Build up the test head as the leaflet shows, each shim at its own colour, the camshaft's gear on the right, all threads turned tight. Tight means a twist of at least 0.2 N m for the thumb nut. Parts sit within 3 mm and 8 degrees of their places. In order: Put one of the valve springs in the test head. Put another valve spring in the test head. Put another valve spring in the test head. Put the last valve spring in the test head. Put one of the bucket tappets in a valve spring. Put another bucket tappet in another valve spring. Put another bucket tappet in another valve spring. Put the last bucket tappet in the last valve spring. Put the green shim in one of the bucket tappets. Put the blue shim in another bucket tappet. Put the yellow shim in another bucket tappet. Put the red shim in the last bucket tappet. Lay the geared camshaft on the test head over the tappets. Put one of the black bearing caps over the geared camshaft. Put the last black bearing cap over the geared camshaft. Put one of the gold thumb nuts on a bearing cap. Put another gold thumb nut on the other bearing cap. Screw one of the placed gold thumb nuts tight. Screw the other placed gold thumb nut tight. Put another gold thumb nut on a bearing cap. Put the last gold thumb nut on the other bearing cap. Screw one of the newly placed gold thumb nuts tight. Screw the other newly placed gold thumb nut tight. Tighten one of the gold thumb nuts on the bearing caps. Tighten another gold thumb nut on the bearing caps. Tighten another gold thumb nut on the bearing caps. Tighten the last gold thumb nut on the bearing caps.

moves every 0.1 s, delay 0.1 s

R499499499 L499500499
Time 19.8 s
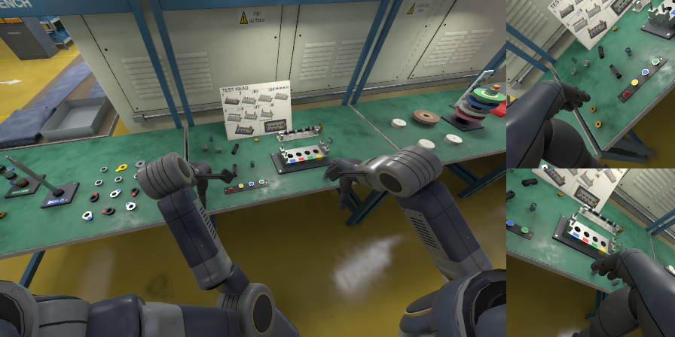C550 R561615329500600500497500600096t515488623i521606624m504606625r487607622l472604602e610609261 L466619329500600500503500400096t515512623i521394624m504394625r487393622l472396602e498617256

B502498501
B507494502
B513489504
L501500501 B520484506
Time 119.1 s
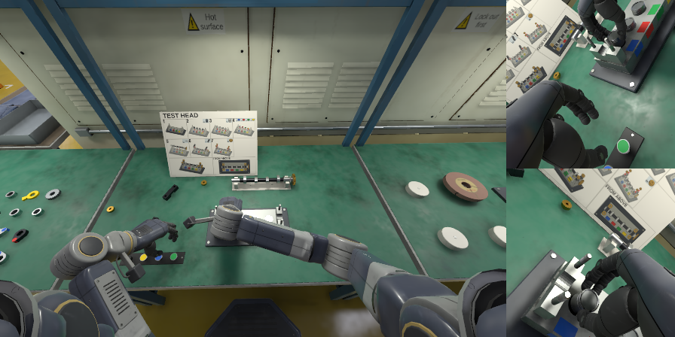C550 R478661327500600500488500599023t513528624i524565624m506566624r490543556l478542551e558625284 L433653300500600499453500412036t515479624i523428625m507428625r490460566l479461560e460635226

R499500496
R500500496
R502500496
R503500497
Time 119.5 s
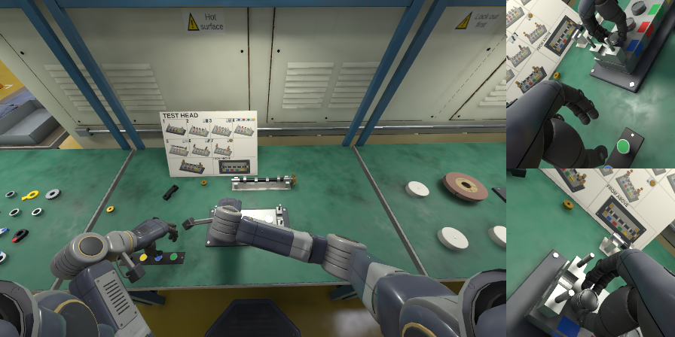C550 R478661326500600500488500599023t514528624i524565624m506566624r490543556l478542551e558626284 L433653300500600499453500412036t515479624i523428625m507428625r490460566l479461560e461635226

R504500498
R503500499
R502500501
R502500502
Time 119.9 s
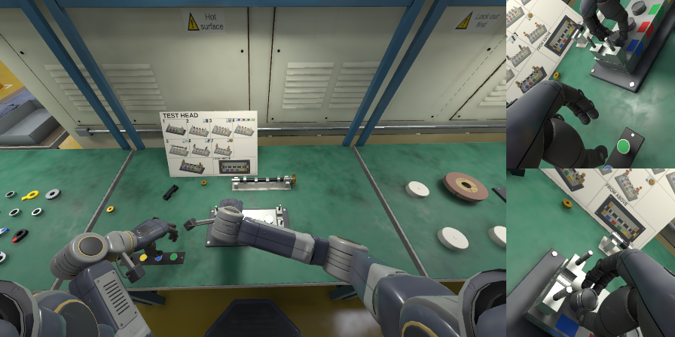C550 R479661326500600500488499599022t515529623i524566624m506567625r490543556l478542551e559626283 L433653299500600499453500412036t515479624i523428625m507428625r490460566l479461560e461635226

R501500502500500499500
R499499502
R499499502500500500500
hold
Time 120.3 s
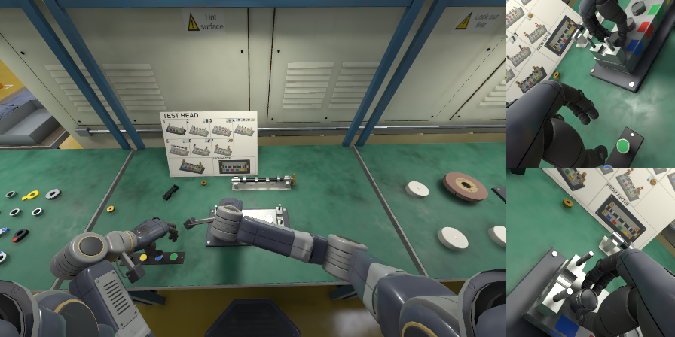C550 R478662326501600500487500599022t515529624i524566624m505566625r490543556l478542551e558625284 L433653300500600499453500412036t515479624i523428625m507428625r490460566l479461560e461635226

R501499501
hold
hold
R501501501
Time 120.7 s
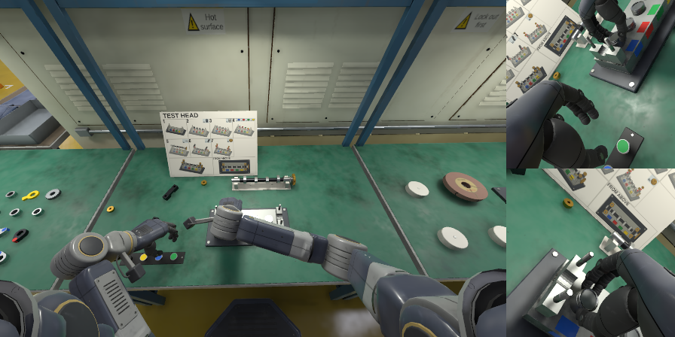C550 R478662327500600500487501599022t515529624i524566624m505566625r490543556l478542551e558625284 L433653300500600499453500412036t515479624i523428625m507428625r490460566l479461560e460635226

R501504501
R501505501
R501503501
Rt500524492i498488497
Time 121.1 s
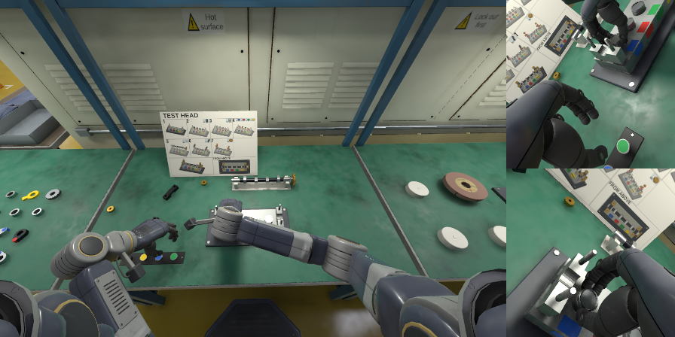C550 R478664326500600500487501599022t515529624i524566624m505566625r490543556l478542551e558626284 L433653300500600499453500412036t515479624i523428625m507428625r490460566l479461560e460635226

hold
hold
Rt501521493i498490497m500490496 L500508497
R502500501t500509498i499496499m500496499 L499517494
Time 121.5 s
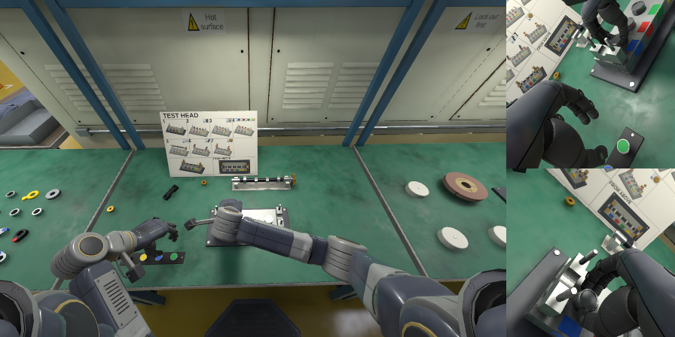C550 R478664326500600500487500599022t514528624i524565625m505566625r490543556l478542551e558626283 L433653300500600500453500412036t515479624i523428625m507428625r490460566l479461560e461635226

Rt501500500i500501500m500501500 L498524492
Rt500499500i500502500m500502500 L497527493
Rt500498500i500503500m500503500 L498523494
R501498500t500501500i500501500m500501500 L499516495
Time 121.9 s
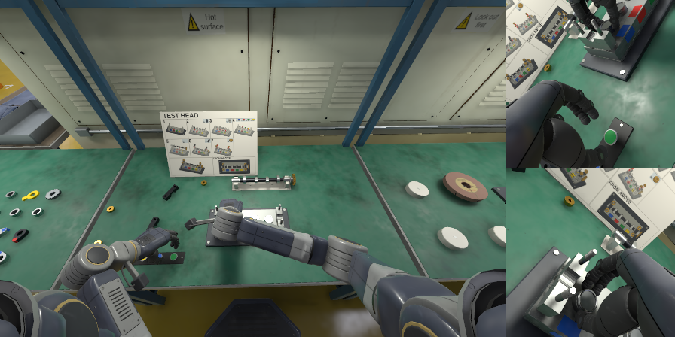C550 R479664327500600500487500599027t515525624i524567625m505567625r490543556l478542551e558626283 L432664297500600499453500412036t515479624i523428625m507428625r490460566l479461560e464634222

R501491500t500498499i500504500m500504500 L499508496
R503484502t500494499i500505500m500505500r500498504l501498502 L500503498
R511482507t500493500l500499502
R521484513500501500500t500496501i500503501r500498507l500498505e513497503
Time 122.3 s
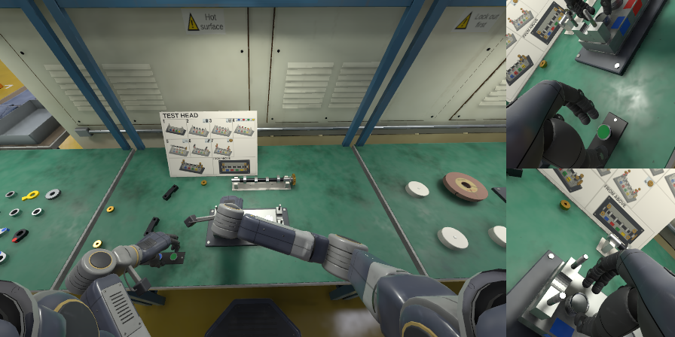C550 R481659329500600500487500599038t515520624i524573625m505573625r490541559l478541553e559625284 L432667296500600499453500412036t515479624i523428625m507428625r490460566l479461560e466633220

R531486521m501501501r500500504l500500504e519497501
R537488526500501500500t500501500m501501500r500500504l500499502e523498497
R540490528500501500500l500500502e523498495
R541492528500501500500r500500502e522498495
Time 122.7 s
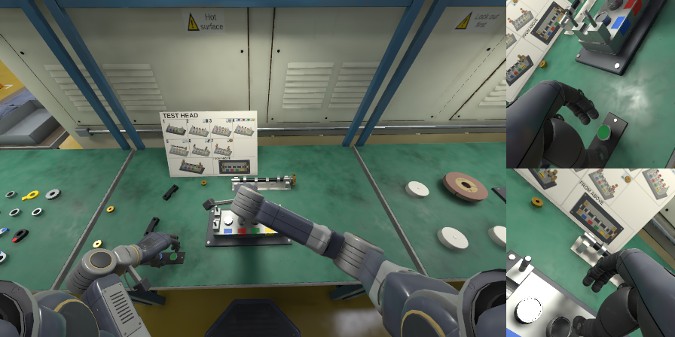C550 R495654339500600500489500599040t515519624i524574626m506574625r490541564l478540557e568624283 L432667296500600499453500412036t515479624i523428625m507428625r490460566l479461560e465633220

R541493529500502500500e521497496
R541494529r500499501l501500502e519496497
R541495529r500499501l501499502e518495498
R541496529501501500500e517495499
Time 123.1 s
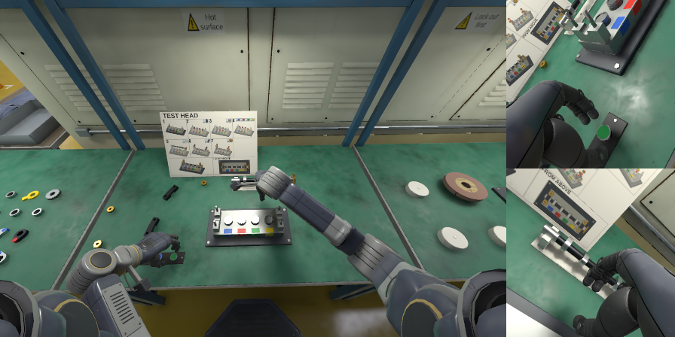C550 R513651353500600500491500600040t515519624i524574626m506574625r490540566l479539559e577623282 L432667296500600499453500412036t515479624i523428625m507428625r490460566l479461560e465633220

R541496529501502500500e516493501
R540496529
R540497529500501500500
R541498528500501500500
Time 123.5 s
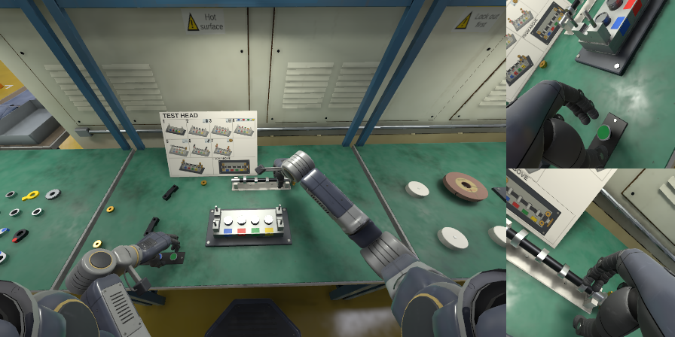C550 R530650366500600500493500600040t515519624i524574626m506574625r490540566l479539560e583619283 L432667296500600499453500412036t515479624i523428625m507428625r490460566l479461560e465633220

R540498527
R536498525501501500500
R529498520
R520498514500501500500e507491506
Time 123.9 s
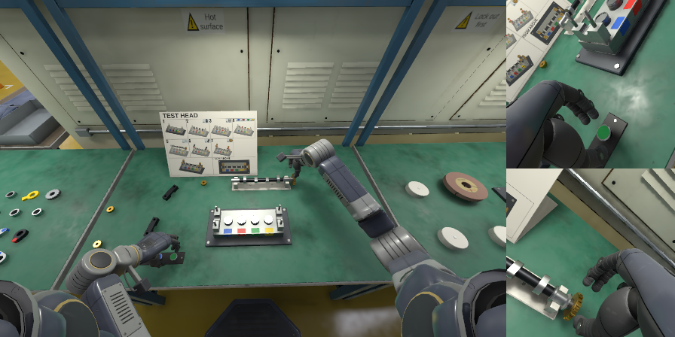C550 R546649377500600500494500600040t515519624i524574626m506574625r490540566l479539560e587616285 L431667296500600499453500412036t515479624i523428625m507428625r490460566l479461560e465633220

R510498507
hold
hold
hold
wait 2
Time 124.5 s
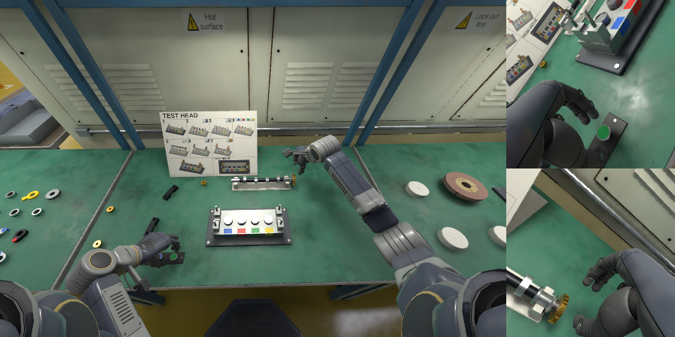C550 R548649379500600500495500600040t515519624i524574626m506574625r490540566l479539560e588614286 L431667296500600499453500412036t515479624i523428625m507428625r490460566l479461560e465633220

R499500499
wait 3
L501505501
L502510502
L502513502
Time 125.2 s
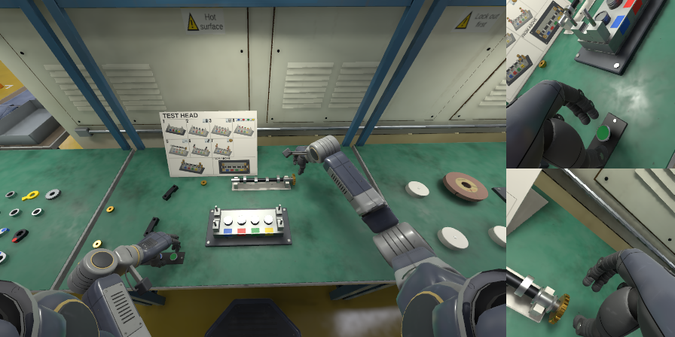C550 R548649379500600500495500600040t515519624i524574626m506574625r490540566l479539560e588614286 L432669296500600499453499412036t515479624i523428625m507428625r490460566l479461560e465633220

L501513501
L500510500501500500500
L500508499
hold
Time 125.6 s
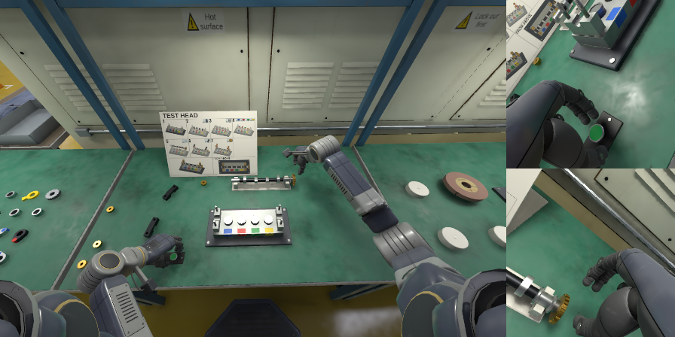C550 R548649379500600500495500600040t515519624i524574626m506574625r490540566l479539560e588614286 L432674297500600500453500412036t515479624i523428625m507428625r490460566l479461560e466632219

L500501499
hold
Lt500492500i500509500m499508500
L500500499t500498500i500501500m499501500
Lt500494499i500503499m500503499r500500499l500500498
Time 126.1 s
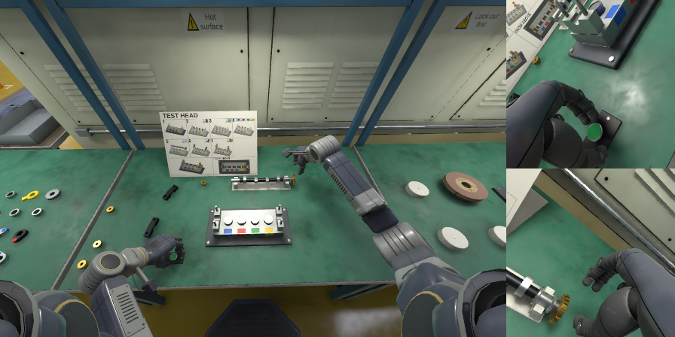C550 R548649379500600500495500600040t515519624i524574626m506574625r490540566l479539560e588614286 L432674297500600500453500412028t515475624i523433626m506432625r490460566l479461560e466632219

Lt500497500i500506500m500505500r500500501l501500500
Li500505500m500504500r500500501l501500500
Lt500498500i500504500m500504500l500500501
Lt500497500i500501500m500503500
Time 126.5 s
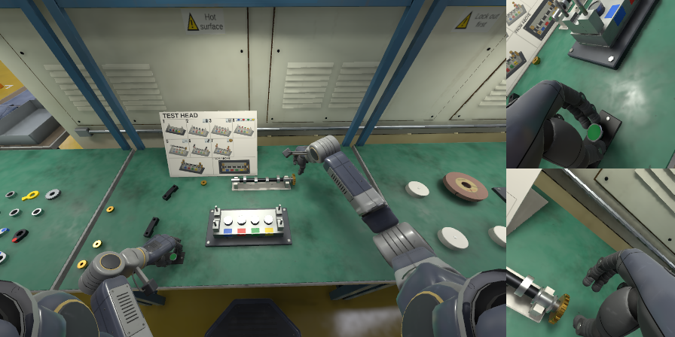C550 R548649379500600500495500600040t515519624i524574626m506574625r490540566l479539560e588614286 L432674297500600500453500412022t515473624i523436626m506436625r490460566l479461559e466632219

Lt500498500i500502500m500501500
Lt500495499i500504499m500501499r500500497l500500498
hold
Lt501494499i500504499m500503499r500500497l501500497
Lr500500497
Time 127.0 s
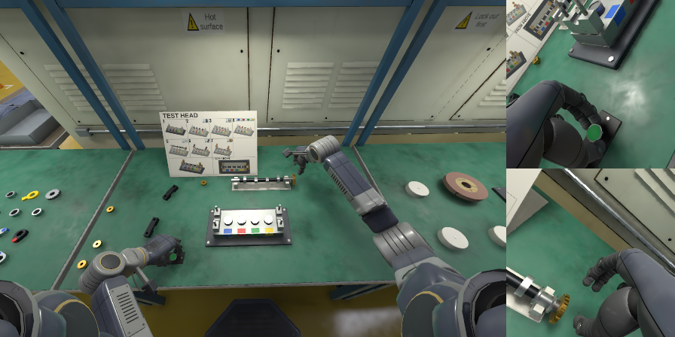C550 R548649379500600500495500600040t515519624i524574626m506574625r490540566l479539560e588614286 L432674297500600500453500412019t515471624i524438625m506437625r490460564l479461558e466632219

Lr500500497l501499498
Lr500500497l500500498
hold
Lr500499498l500499498
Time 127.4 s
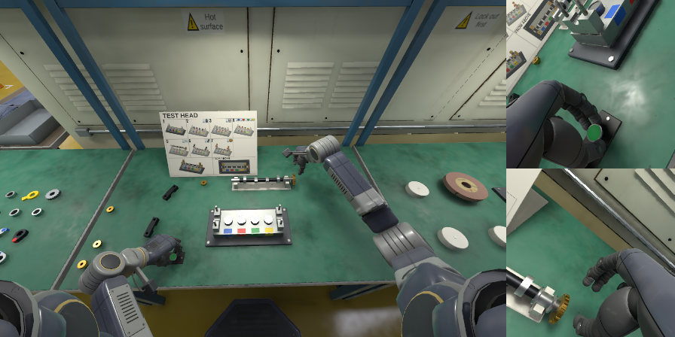C550 R548649379500600500495500600040t515519624i524574626m506574625r490540566l479539560e588614286 L432674297500600500453500412019t515471624i524438625m506437625r491460559l479460554e466632219

hold
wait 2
L500498499
L500492499
L500482500500499500500
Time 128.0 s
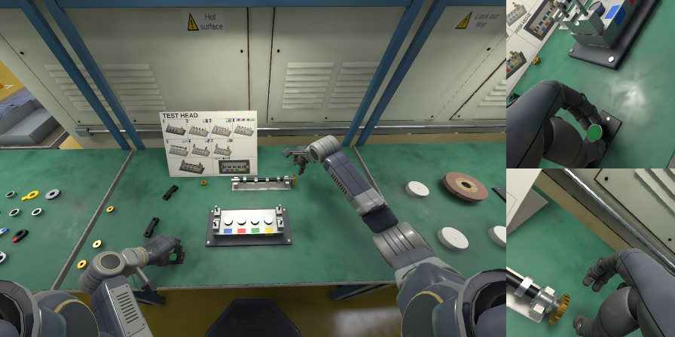C550 R548649379500600500495500600040t515519624i524574626m506574625r490540566l479539560e588614286 L432674297500600500453500412019t515471624i524438625m506437625r491459559l479459554e466632219

L502470502500498500500
L507460504500496500500
L514456508500495500500
L522458513500495500500
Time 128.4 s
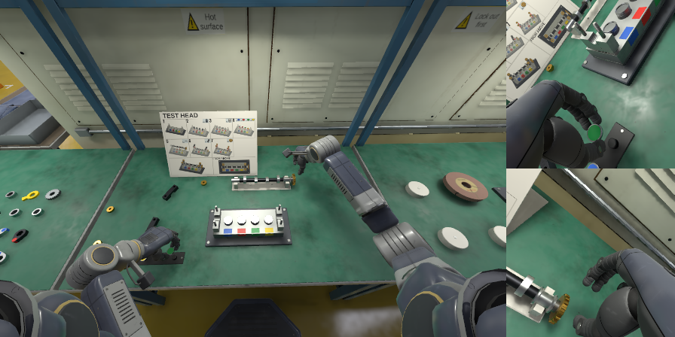C550 R548649379500600500495500600040t515519624i524574626m506574625r490540566l479539560e588614286 L435657299500600500458500409019t515471624i524438625m506437625r491459559l479459554e464633220

L530464518500495500500
L536472522500494500500
L541479523500494499500
L544486523500495499500
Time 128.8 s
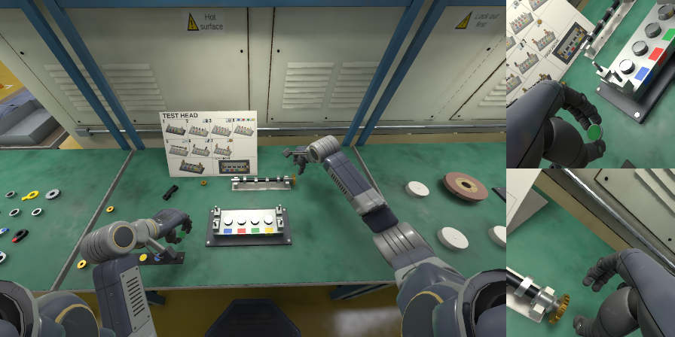C550 R548649379500600500495500600040t515519624i524574626m506574625r490540566l479539560e588614286 L450645309500600500465499406019t515471624i524438625m506437625r491459559l479459554e456636224

L546492522500495500500
L548497521501494500500
L549502519501494499500
L549506517501494499500
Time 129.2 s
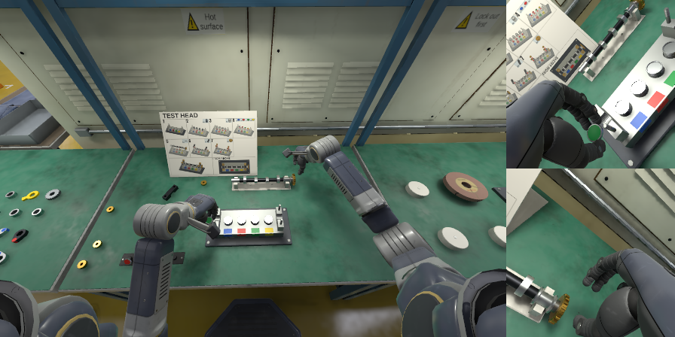C550 R548649379500600500495500600040t515519624i524574626m506574625r490540566l479539560e588614286 L471643318500600500473500404019t515471624i524438625m506437625r491459559l479459554e449637233

L548510515500494499500t501493498i499505499r499499499l500500499
L548513513500495499500t501492498m500503499
L546517511500495500500t501491498r499499498l500499498
L543521508501495500500m500504499r500499498
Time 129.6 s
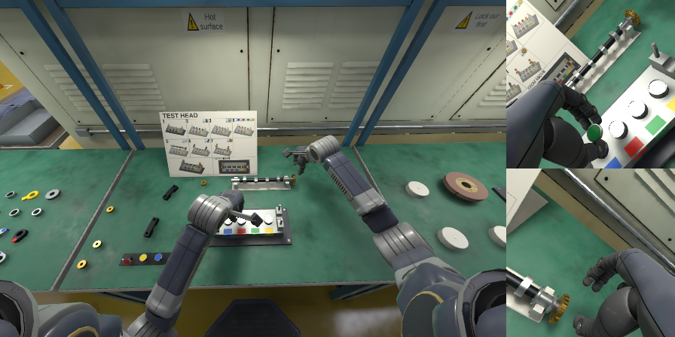C550 R548649379500600500495500600040t515519624i524574626m506574625r490540566l479539560e588614286 L490648324500600499479499402018t515471624i524438626m506437625r490458558l478459553e446637242

L535522505501495499500
L522521502500496499500r500499499
L511515501
Lt501493498m500503499
